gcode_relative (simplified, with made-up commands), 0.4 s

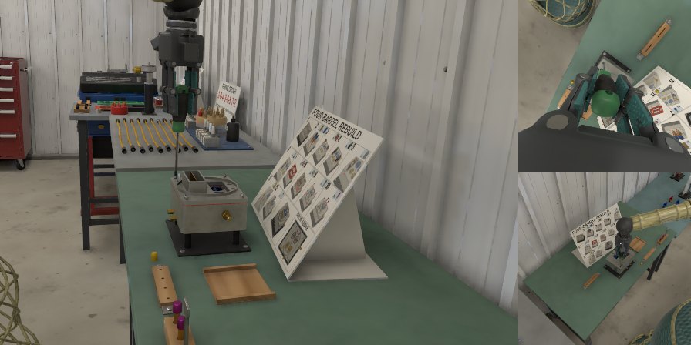R 603 134 273, 0 -1 -100, 66 75 -1, 31. Base. Camera 1010 -857 413, -21 94 -26, 97 24 6

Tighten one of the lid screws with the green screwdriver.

G91 G1 X-0.6 Y-2.2 Z0.0 A0.0 B-0.2 C-23.3 S0.0
